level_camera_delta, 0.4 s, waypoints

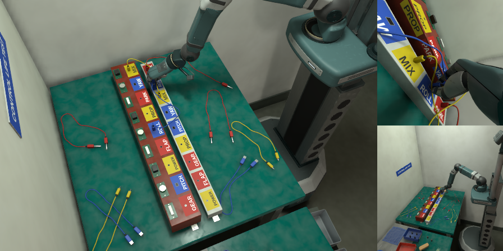R -151 1163 1009, -30 89 34, -90 -14 -41, 0, tips 16 37 124, 16 58 126, 7 45 63. Base. Camera 1226, 0 83 55, 100 0 0

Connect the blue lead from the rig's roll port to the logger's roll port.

R500509502500500500499t502525489i505474488m500500500 B500500500
